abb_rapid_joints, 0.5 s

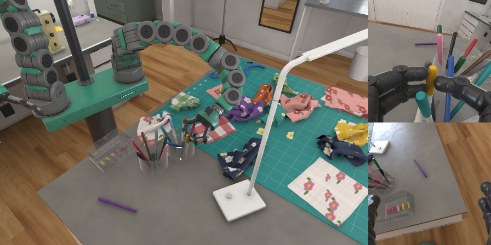R joints 51 -5 15 35 26 12 27, 444 -359 283, 72 22 -66, 5 -96 -27, 126, tips 0 -75 146, 12 74 147, -12 74 147. L joints -18 19 29 12 34 32 -22, 702 115 124, 4 -95 -30, -98 -10 16, 6, tips 0 14 129, 12 -10 130, -12 -9 130. Camera 1234 -306 827, -59 45 -67, 62 79 -1
T_ROB_R: MoveAbsJ [50.6,-4.7,14.6,34.7,25.7,12.4,26.9], vmax, fine, tool0;
T_ROB_R: g_MoveTo 126.1;
T_ROB_R: Set_thumb [0.0,-74.9,145.6];
T_ROB_R: Set_index [11.5,73.6,146.7];
T_ROB_R: Set_middle [-11.5,73.6,146.7];
T_ROB_L: MoveAbsJ [-17.6,18.9,29.5,12.5,34.2,32.5,-21.9], vmax, fine, tool0;
T_ROB_L: g_MoveTo 5.9;
T_ROB_L: Set_thumb [0.0,13.6,129.4];
T_ROB_L: Set_index [11.5,-9.6,129.9];
T_ROB_L: Set_middle [-11.5,-9.4,130.5];

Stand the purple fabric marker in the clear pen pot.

T_ROB_L: g_MoveTo 20.8;
T_ROB_L: Set_thumb [0.0,19.8,129.4];
T_ROB_L: Set_index [11.5,-17.9,130.2];
T_ROB_L: Set_middle [-11.5,-18.5,130.5];
